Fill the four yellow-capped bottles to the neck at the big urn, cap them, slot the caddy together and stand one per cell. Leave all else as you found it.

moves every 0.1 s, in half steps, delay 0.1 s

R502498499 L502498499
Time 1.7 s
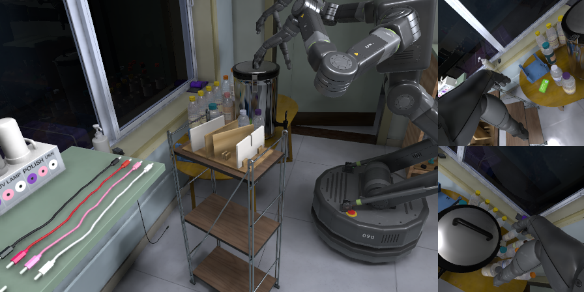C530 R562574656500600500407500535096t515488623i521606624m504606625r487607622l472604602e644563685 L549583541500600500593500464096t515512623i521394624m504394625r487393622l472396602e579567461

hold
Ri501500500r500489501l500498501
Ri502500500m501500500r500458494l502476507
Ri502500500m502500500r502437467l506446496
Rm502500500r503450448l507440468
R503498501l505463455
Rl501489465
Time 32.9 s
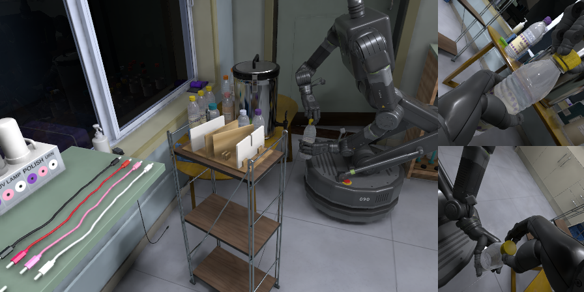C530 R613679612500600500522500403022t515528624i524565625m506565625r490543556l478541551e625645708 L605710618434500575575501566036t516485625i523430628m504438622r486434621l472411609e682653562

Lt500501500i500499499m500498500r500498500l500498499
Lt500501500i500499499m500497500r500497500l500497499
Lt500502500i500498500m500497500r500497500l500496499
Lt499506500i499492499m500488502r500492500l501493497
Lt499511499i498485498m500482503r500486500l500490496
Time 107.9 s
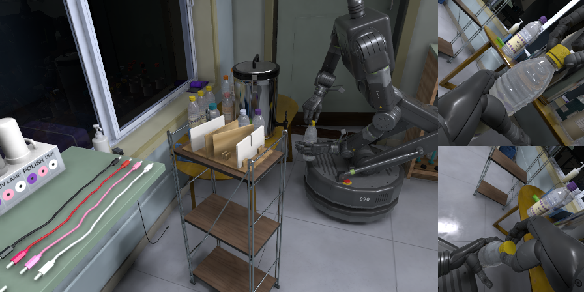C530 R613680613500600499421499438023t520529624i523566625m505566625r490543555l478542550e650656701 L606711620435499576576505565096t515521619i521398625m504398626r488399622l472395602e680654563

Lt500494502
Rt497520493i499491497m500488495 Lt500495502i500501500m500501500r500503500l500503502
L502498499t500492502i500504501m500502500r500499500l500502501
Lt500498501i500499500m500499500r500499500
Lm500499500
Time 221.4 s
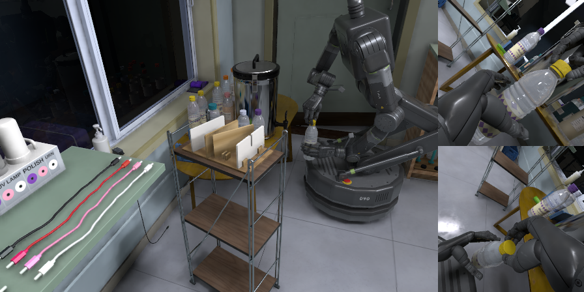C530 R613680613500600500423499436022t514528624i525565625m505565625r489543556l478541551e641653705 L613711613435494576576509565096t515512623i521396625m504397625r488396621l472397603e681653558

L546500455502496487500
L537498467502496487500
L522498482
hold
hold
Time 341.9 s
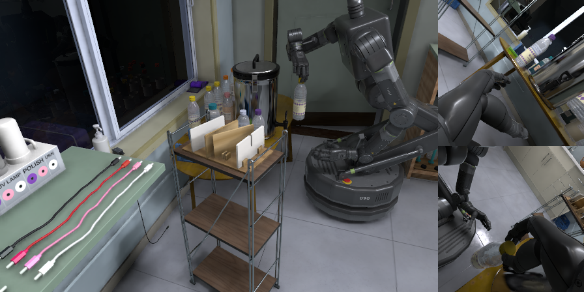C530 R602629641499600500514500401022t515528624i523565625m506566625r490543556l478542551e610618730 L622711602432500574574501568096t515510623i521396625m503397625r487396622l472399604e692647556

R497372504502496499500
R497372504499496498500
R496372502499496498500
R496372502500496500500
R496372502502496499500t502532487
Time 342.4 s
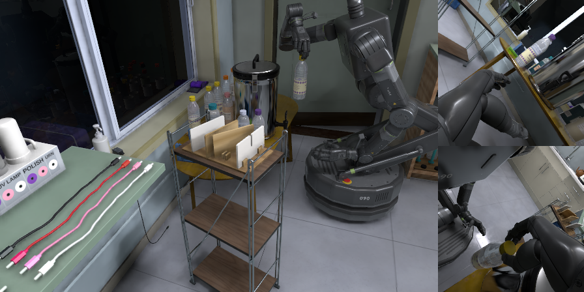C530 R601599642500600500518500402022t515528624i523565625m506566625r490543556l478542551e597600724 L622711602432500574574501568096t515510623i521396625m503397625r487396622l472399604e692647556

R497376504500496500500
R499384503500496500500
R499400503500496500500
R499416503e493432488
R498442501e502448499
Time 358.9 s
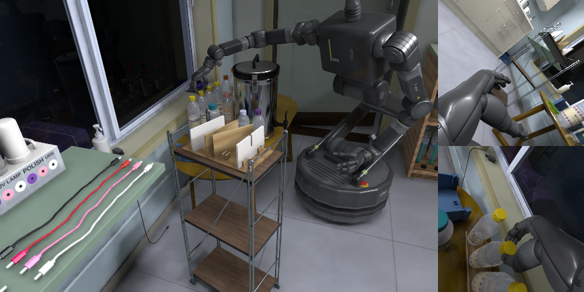C530 R469648657499600502406500467022t515528624i524565625m506565625r490543556l478542551e556593710 L634711568401500515515501599096t515510623i521396625m503397625r487396622l472399604e717647575

R501494497
hold
hold
hold
R502494499
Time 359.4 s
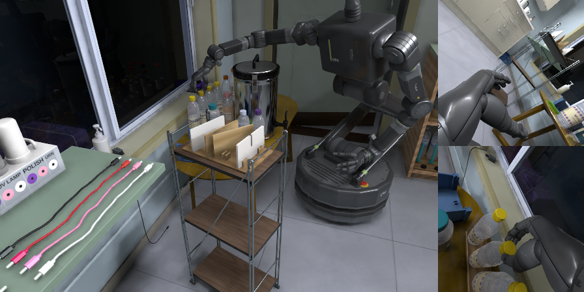C530 R469648657499600503406500467022t516528624i524565625m506565625r490543556l478542551e556593710 L634711568401500515515501599096t515510623i521396625m503397625r487396622l472399604e717647575

hold
hold
hold
hold
hold
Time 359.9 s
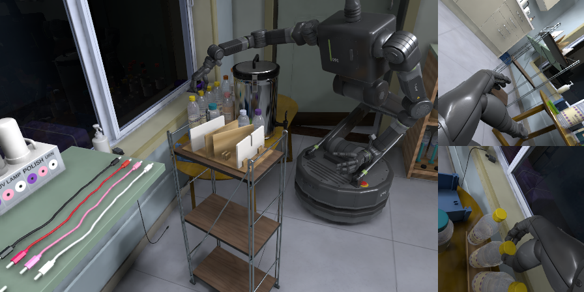C530 R469648657499600502406500467022t516528624i524565625m506565625r490543556l478542551e556593710 L634711568401500515515501599096t515510623i521396625m503397625r487396622l472399604e717647575

hold
hold
hold
R502498499t502520494i498490497m500491497
R502500499t500504499i500498499m500498499
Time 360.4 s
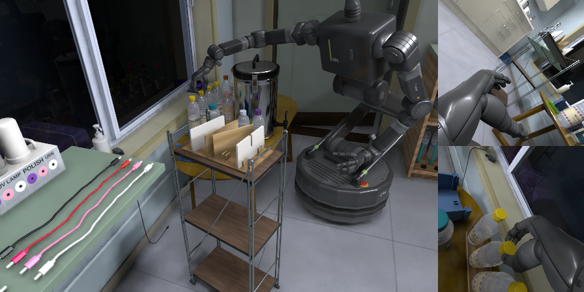C530 R469648657499600502406500467022t516528624i524565625m506565625r490543556l478542551e556593710 L634711568401500515515501599096t515510623i521396625m503397625r487396622l472399604e717647575

R503500501t500499500i500501500m500501500
Rt500499500i500501500m500501500
Rt500499500i500502500m500502500
Rt500498500i500502500m500503500
Rt500493499i500508500m500508500r500498502l500499502
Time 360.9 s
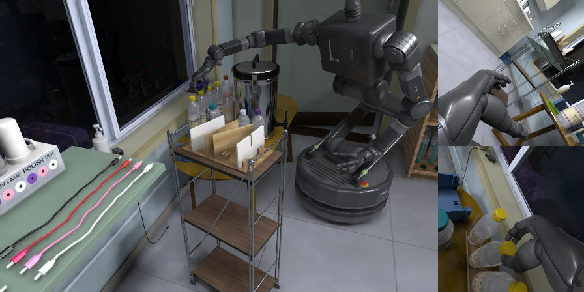C530 R469648658499600502406500467027t515525625i524567625m506567625r490543556l478542551e556593710 L634711568401500515515501599096t515510623i521396625m503397625r487396622l472399604e717647575

Rt500490499i500509500m500508500r500499504l500499503
Rt500494500i500506500r500497504l501497504
Rr500499505l501499505
R501494497t500501500r500500504l500500503
R501488497r500500504l500500503
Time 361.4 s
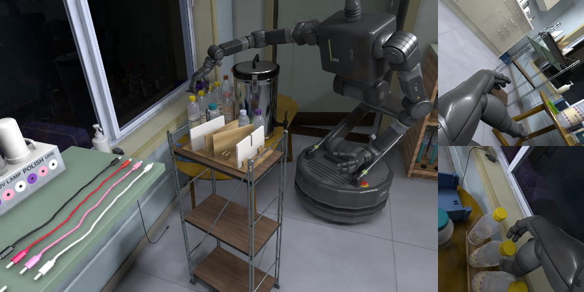C530 R469648658499600502406500467045t515516624i524576625m506576625r490540561l479539555e556593710 L634711568401500515515501599096t515510623i521396625m503397625r487396622l472399604e717647575

R500478496r500500502
R499468494500496500500r500500502l500500502
R493460483500490500500r500500502
R486460469499480498500
R476468451497472499500l501500501
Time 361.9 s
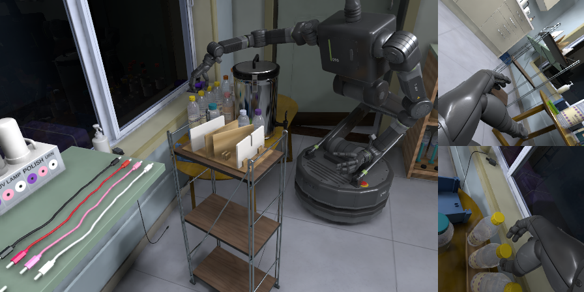C530 R469643656499600502407500464044t515517624i524576625m506576625r490541565l478539559e556592709 L634711568401500515515501599096t515510623i521396625m503397625r487396622l472399604e717647575

R467482438497466499500
R463494434497466499500
R464502440499470498500
R471504454499476498500
R484502474500486500500
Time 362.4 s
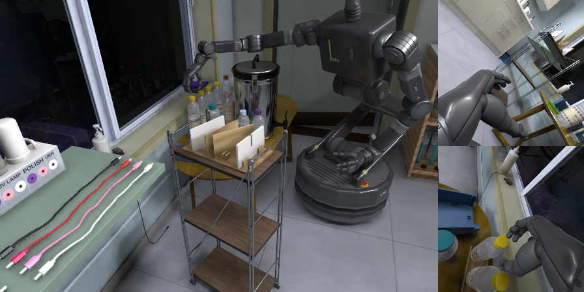C530 R461640643501600500419501442044t515517624i524576625m506576625r490540566l479539560e547597696 L634711568401500515515501599096t515510623i521396625m503397625r487396622l472399604e717647575

hold
hold
hold
hold
R502498499
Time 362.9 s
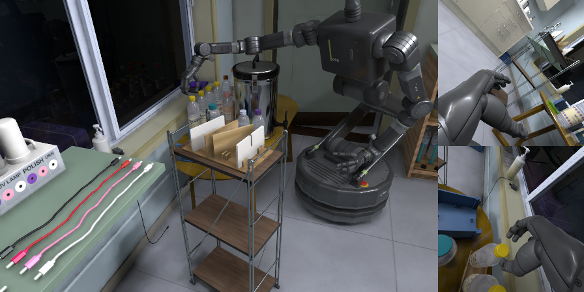C530 R458640640501600500422501437044t515517624i524576625m506576625r490540566l479539560e545598691 L634711568401500515515501599096t515510623i521396625m503397625r487396622l472399604e717647575

hold
R502498499
hold
hold
R502508499498500501500
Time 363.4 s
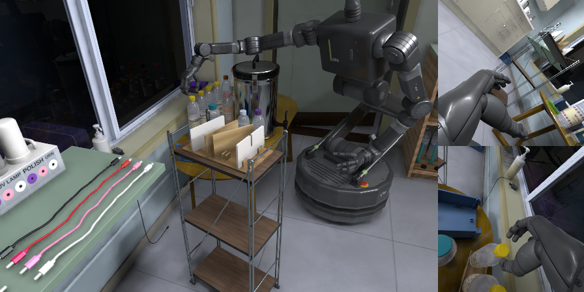C530 R458640640501600500422501437044t515517624i524576625m506576625r490540566l479539560e545598691 L634711568401500515515501599096t515510623i521396625m503397625r487396622l472399604e717647575

R502518499
R502526499
R500524500
R502522499
R502518499
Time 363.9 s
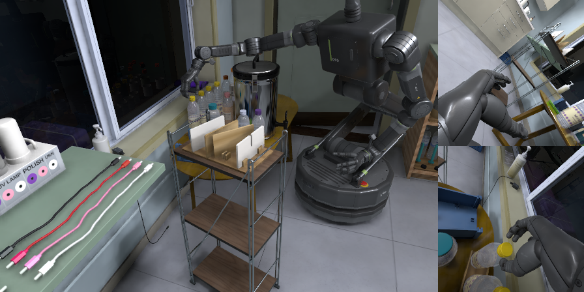C530 R458644640500600500422500437044t515517624i524576625m506576625r490540566l479539560e545600691 L634711568401500515515501599096t515510623i521396625m503397625r487396622l472399604e717647575

R502510499
hold
hold
hold
Rt500505500i500495500m500495500
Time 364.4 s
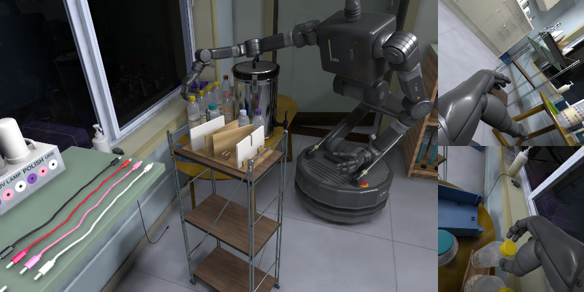C530 R458648640500600500422500437044t515517624i524576625m506576625r490540566l479539560e545601691 L634711568401500515515501599096t515510623i521396625m503397625r487396622l472399604e717647575

Rt500511500i500489500m500489500
Rt500511500i500489500m500488500
Rt500510500i500489500m500488500
Rt500503499i499499500m500498499
Rt501517495i498495498m500494496r500500497l500500498
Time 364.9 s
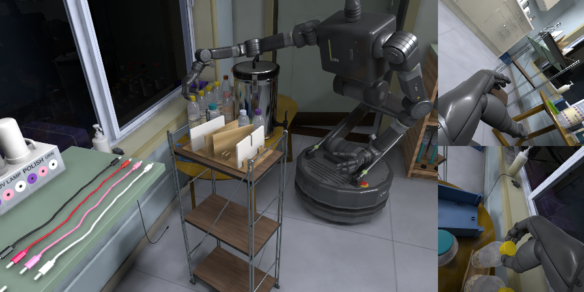C530 R458648640500600500422500437026t515525625i524566625m506567626r490540566l479539560e545601691 L634711568401500515515501599096t515510623i521396625m503397625r487396622l472399604e717647575

Rt503530489i498490496m500489494
Rt503532488i498486495m500485494r500500497l500500497
R502488499t503531488i498484495m499483493r500500497
R502474499m499482493r500500497l501500498
R502454495r500500497l501501498
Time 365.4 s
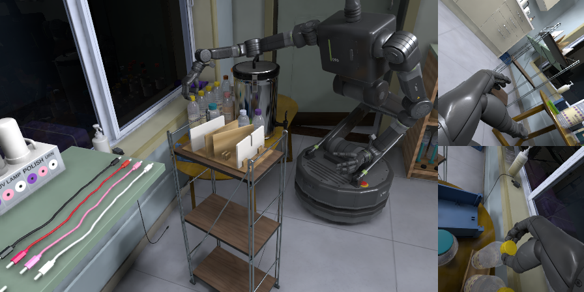C530 R458648640500600500422500437023t516528624i524565625m507567625r490540563l479540557e545601691 L634711568401500515515501599096t515510623i521396625m503397625r487396622l472399604e717647575

R504440486501498502500t502528490i498486496m500484494r500500497l501501498
R507428474501496502500t502527490i498488496m500485494l500500498
R510420463500494500500r500501497l500500498e486472487
R512412451500492500500l500500498e482468478
R514408441500490500500
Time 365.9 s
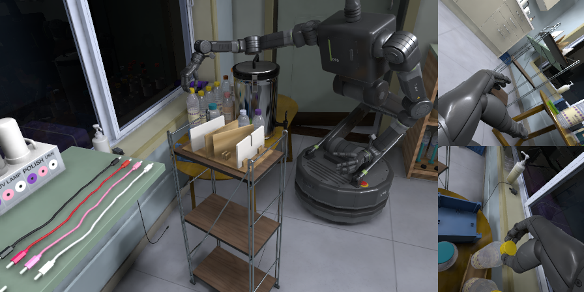C530 R459634636500600500424500435023t516528624i524564625m507566625r490541559l479540553e543596690 L634711568401500515515501599096t515510623i521396625m503397625r487396622l472399604e717647575

R516406433500488500500r499501499l500501498
R517406430500488500500
R523406431500488500500
R531410434500486500500r500501499
R542416439501482502500
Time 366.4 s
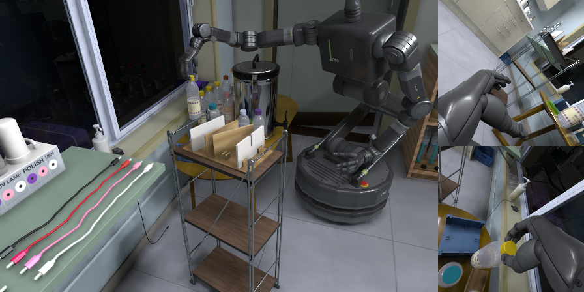C530 R462614622500600500429500429023t516528624i524564625m507566625r490542557l478541551e538589680 L634711567401500515515501599096t515510623i521396625m503397625r487396622l472399604e717647575

R556420443501476502500
R569426450500472500500
R581432457499470498500e498478496
R589436459500468500500e500480500
R595440461500468500500t502530488i497486495m499484493e498482496
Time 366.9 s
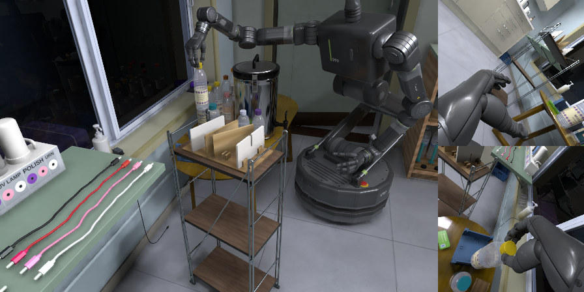C530 R476594607499600500446500416023t516528624i524564625m507566625r490543556l478541551e536583675 L634711567401500515515501599096t515510623i521396625m503397625r487396622l472399604e717647575

R597438460500466500500t503532487m499483492e496482488
R597440460501466497500
R597440460502466499500i498485495
R600444463502466499500
R602450466500464500500
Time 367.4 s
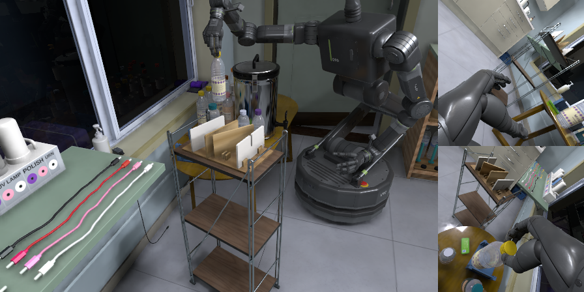C530 R498580597499600500471500404022t516528624i524564625m507566625r490543556l478541551e535578672 L634711568401500515515501599096t515510623i521396625m503397625r487396622l472399604e717647575

R606458473499462498500
R609470479499462498500
R612478486499462498500
R617486490502462499500e499498494
R618490492502460499500
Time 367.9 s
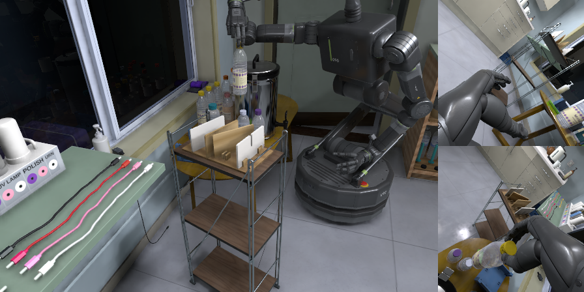C530 R521571591499600500498500400022t516528624i524564625m507566625r490543556l478541551e534576668 L634711568401500515515501599096t515510623i521396625m503397625r487396622l472399604e717647575

R619492494502460499500
R619492494499460498500
R619492494499460498500
R618492492501460497500
R618492492501460497500
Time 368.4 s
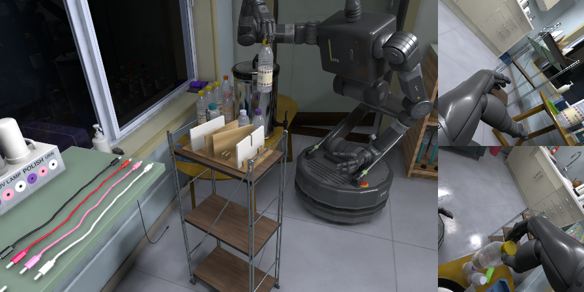C530 R552569589499600500534501406022t516528624i524564625m507566625r490543556l478541551e534576663 L634711568401500515515501599096t515510623i521396625m503397625r487396622l472399604e717647575

R619492494501460497500
R614492494499460498500
R607492493500464500500
R595492495500468500500
R580494496502474499500
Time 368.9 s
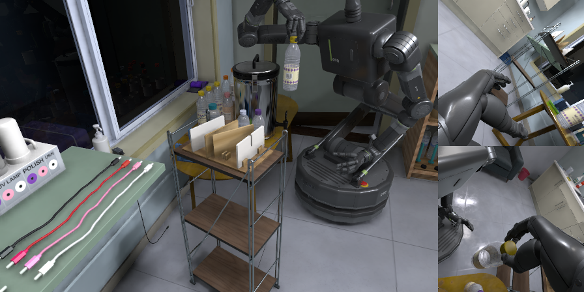C530 R579568587499600500563501422022t516528624i524564625m507566625r490543556l478541551e534574649 L634711567401500515515501599096t515510623i521396625m503397625r487396622l472399604e717647575

R555496498501482497500
R529498498499490498500
hold
hold
hold
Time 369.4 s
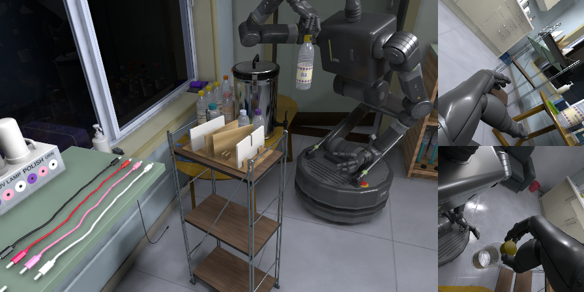C530 R591567586499600500573500432022t516528624i524564625m507566625r490543556l478541551e535572641 L634711567401500515515501599096t515510623i521396625m503397625r487396622l472399604e717647575

hold
hold
R498498501
hold
hold
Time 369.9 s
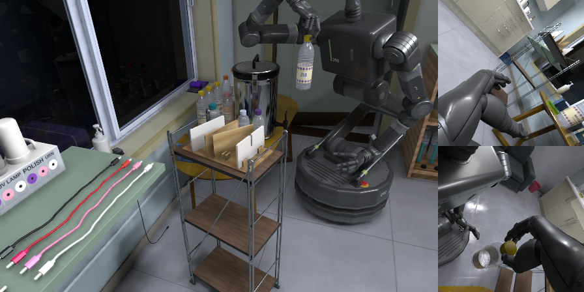C530 R591567586500600500573500432022t516528624i524564625m507566625r490543556l478541551e535572641 L634711567401500515515501599096t515510623i521396625m503397625r487396622l472399604e717647575

hold
hold
B500500499
B499500496
B499500493
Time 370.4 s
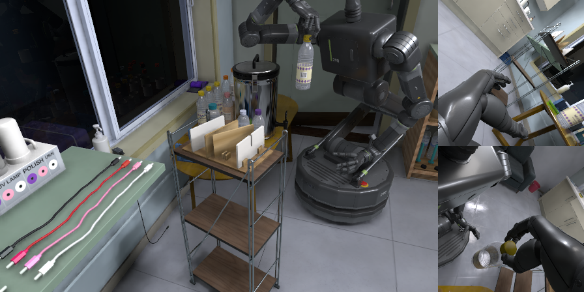C530 R591567586500600500573500432022t516528624i524564625m507566625r490543556l478541551e535572641 L634711567401500515515501599096t515510623i521396625m503397625r487396622l472399604e717647575

R503498501 B499500491
B499500489
B498501487
B497501486
B497500485
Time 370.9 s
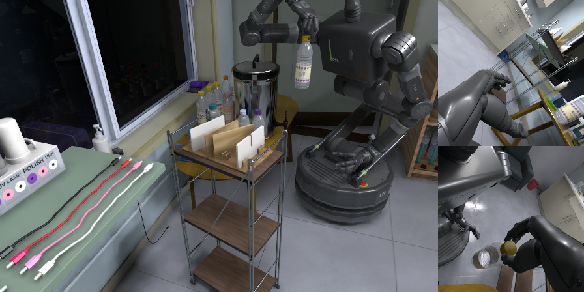C530 R590567589500600500571500430022t516528624i524564625m507566625r490543556l478541551e536572646 L633711569402500518518501598096t515510623i521396625m503397625r487396622l472399604e716647574

B498500483
B498500482
B498501483
B497501484
B497501485
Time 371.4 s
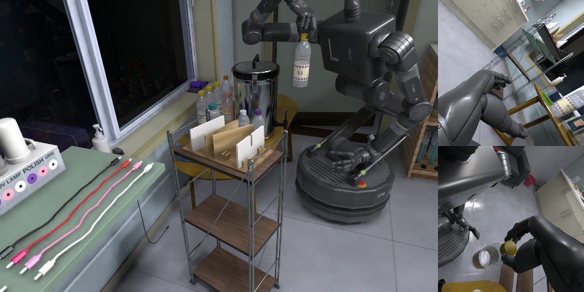C530 R590567594500600500567500425022t516528624i524564625m507566625r490543556l478541551e539572655 L631711571403500524524501597096t515510623i521396625m503397625r487396622l472399604e715647571

B498500486
B499500487
B499500489
B499500492
B499500495
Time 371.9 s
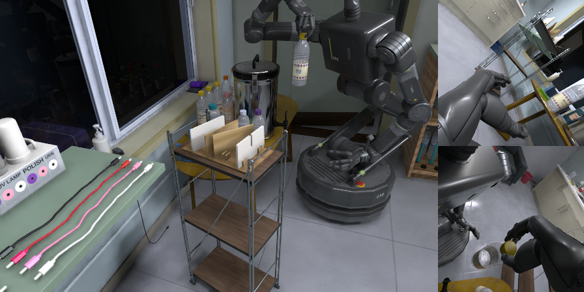C530 R589567598500600500562500422022t516528624i524564625m507566625r490543556l478541551e542572661 L629711574404500529529501596096t515510623i521396625m503397625r487396622l472399604e713647569

B499500497
hold
B499500497
B499500495
B499500492
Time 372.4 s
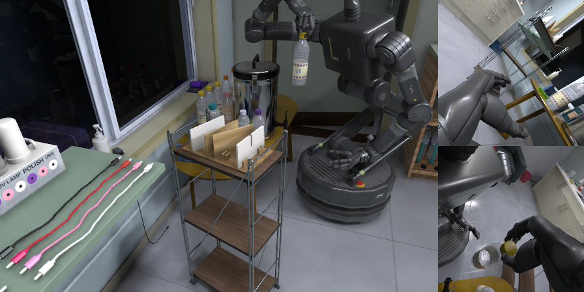C530 R590567599500600500561500421022t516528624i524564625m507566625r490543556l478541551e543572663 L629711574405500530530501595096t515510623i521396625m503397625r487396622l472399604e713647569

B499500490
B498501487
B498501486
B498500484
B498500484
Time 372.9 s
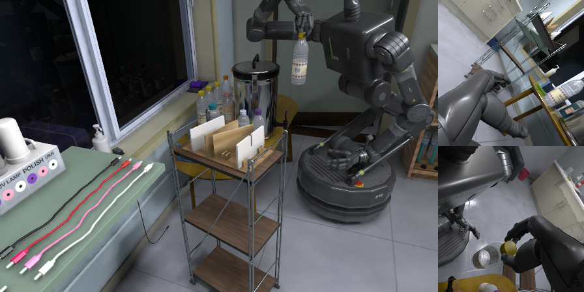C530 R589567603500600500559500419022t516528624i524564625m507566625r490543556l478541551e546572668 L628711576406500534534501594096t515510623i521396625m503397625r487396622l472399604e711647567

B497500483
B497501483
B497501483
B498501485
B498500486
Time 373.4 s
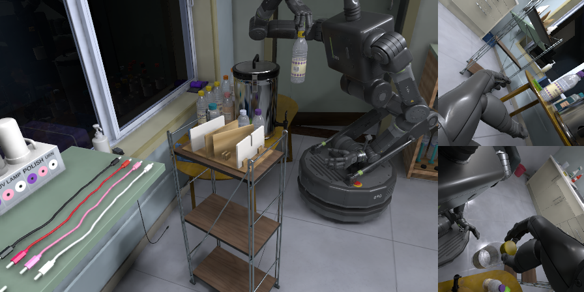C530 R590567608500600500553500415022t516528624i524564625m507566625r490543556l478541551e550572676 L627711579408500540540501592096t515510623i521396625m503397625r487396622l472399604e709647565

B498500487
B499500489
B499500492
B499500495
hold
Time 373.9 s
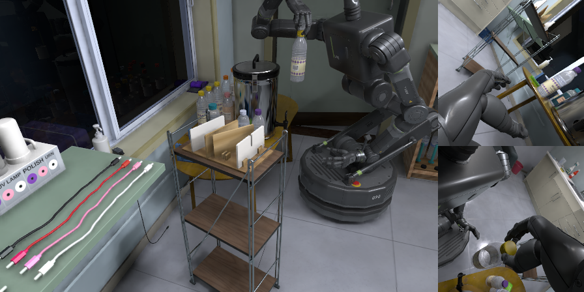C530 R590567612500600500549500413022t516528624i524564625m507566625r490543556l478541551e553572682 L626711581410500544544501590096t515510623i521396625m503397625r487396622l472399604e707647564

B500500499
B500500497
B499500494
B499500492
B498500489
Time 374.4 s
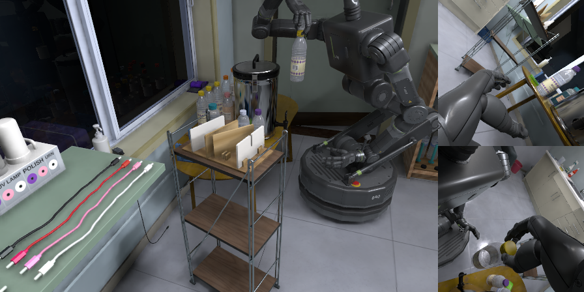C530 R590567613500600500548500412022t516528624i524564625m507566625r490543556l478541551e554572683 L625711582411500545545501589096t515510623i521396625m503397625r487396622l472399604e707647563

B498501487
B498501485
B498500485
B497500484
B497501483
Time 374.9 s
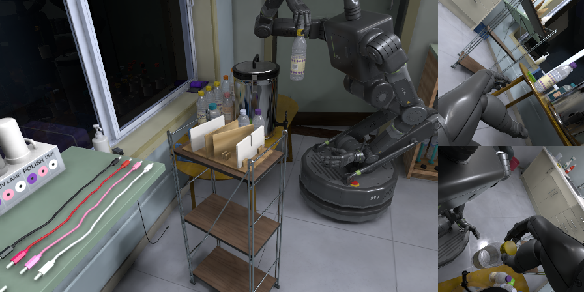C530 R591567617500600500544500410022t516528624i524564625m507566625r490543556l478541551e558572689 L624711584413500549549501587096t515510623i521396625m503397625r487396622l472399604e705647562

B498501483
B498500484
B498500485
B498500486
B498500488
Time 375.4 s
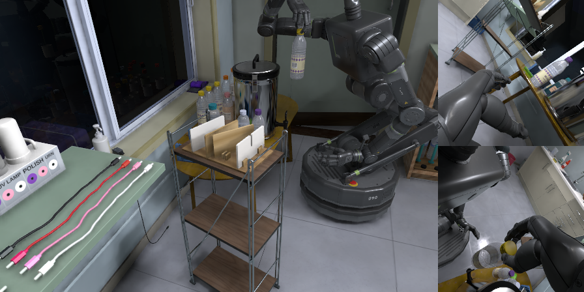C530 R592567622500600500539500408022t516528624i524564625m507566625r490543556l478541551e564572696 L624711587416500554554501584096t515510623i521396625m503397625r487396622l472399604e703647560

B498500490
B499501492
B499501495
hold
Ri498486495 B500500499
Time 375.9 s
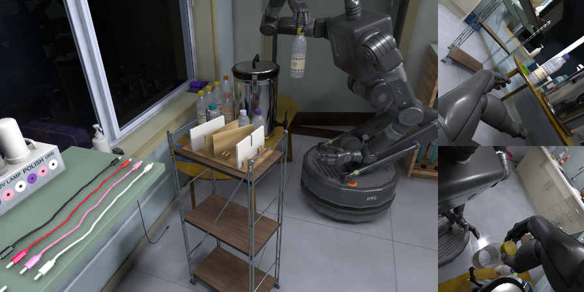C530 R593567625500600500535500406022t516528624i524564625m507566625r490543556l478541551e567572699 L623711589418500557557501582096t515510623i521396625m503397625r487396622l472399604e701647559

B500500497
B499500493
B499500491
B498500489
B498500487
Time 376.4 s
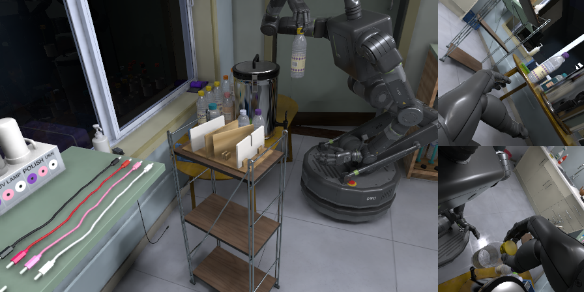C530 R593567626500600500533500406022t516528624i525564625m507566625r490543556l478541551e569572701 L623711590419500559559501581096t515510623i521396625m503397625r487396622l472399604e700647558

B498500485
B498500484
B497501484
B497501483
B497500483
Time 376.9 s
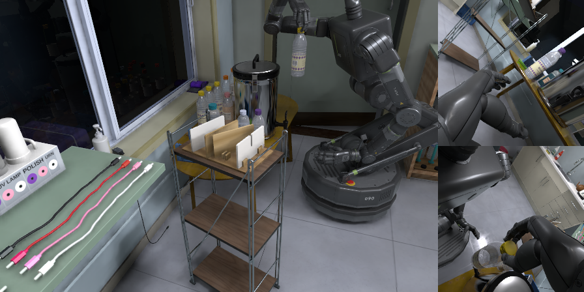C530 R595567631500600500528500404022t516528624i525564625m507566625r490543556l478541551e575572707 L622711593423500563563501577096t515510623i521396625m503397625r487396622l472399604e698647557

B498500483
B498500484
B498501486
B498501488
B499500490
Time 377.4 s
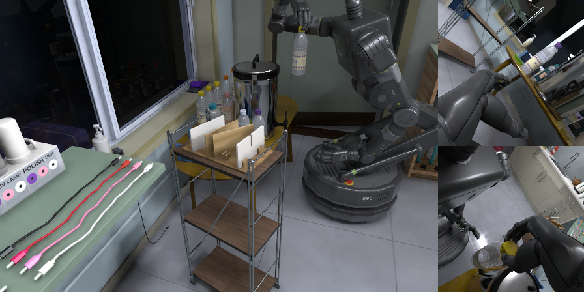C530 R597567636500600500522500403022t516528624i525564625m507566625r490543556l478541551e581572713 L622711596426500568568501574096t515510623i521396625m503397625r487396622l472399604e695647556

B499500493
B499500495
hold
B499500492
B497501480
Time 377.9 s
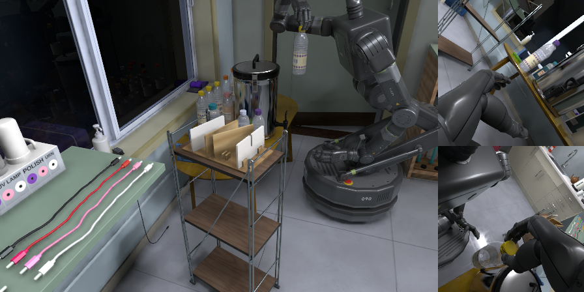C530 R598567638500600500520500402022t516528624i525564625m507566625r490543556l478541551e584572715 L622711597428500570570501572096t515510623i521396625m503397625r487396622l472399604e694647555

B496501470
B496500474
hold
hold
hold
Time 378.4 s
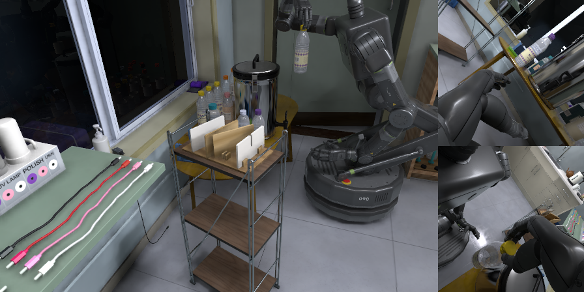C530 R601567643500600500513500401022t516528624i525564625m507566625r490543556l478541551e593572722 L622711601433500575575501567096t515510623i521396625m503397625r487396622l472399604e691647554

hold
hold
hold
R501522497t504531487m498482492
R502550495500502500500
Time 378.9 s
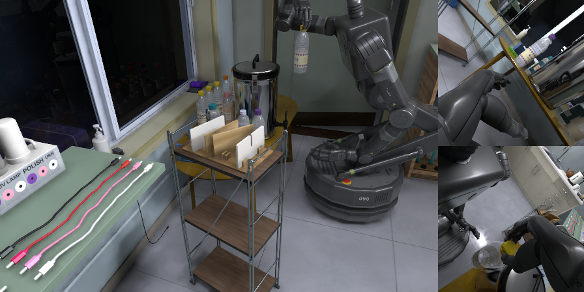C530 R600567643500600500513500401022t516528624i525564625m507566625r490543556l478541551e592572721 L622711601433500574574501567096t515510623i521396625m503397625r487396622l472399604e691647554

R501576493
R502588490500502500500
R501602488500504500500t501523492i498490497m501487495r500501499l500501500
R501612486t500521493i498491497m501488495
R502614487500504500500t500523493i498490497m501487495
